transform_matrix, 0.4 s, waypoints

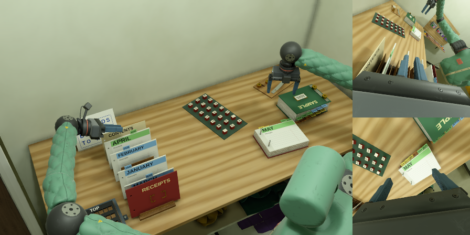R 549 -571 258, 0 0 -100, -75 -66 0, 102. L 867 104 254, -42 -85 -33, -87 27 41, 15. Base. Camera -101 680 1388, 52 -49 -70, -68 -73 -1
right matrix: 0.665 -0.747 0.001 0.549 -0.747 -0.665 0.004 -0.571 -0.002 -0.003 -1.000 0.258; gripper: 0.102
left matrix: 0.257 -0.870 -0.420 0.867 -0.459 0.272 -0.845 0.104 0.850 0.411 -0.330 0.254; gripper: 0.015
base: 0.000 0.000 0.000

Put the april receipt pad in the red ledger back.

right matrix: 0.665 -0.747 0.001 0.550 -0.747 -0.665 0.004 -0.571 -0.002 -0.003 -1.000 0.258
left matrix: 0.134 -0.921 -0.366 0.911 -0.402 0.287 -0.869 0.176 0.906 0.264 -0.332 0.202
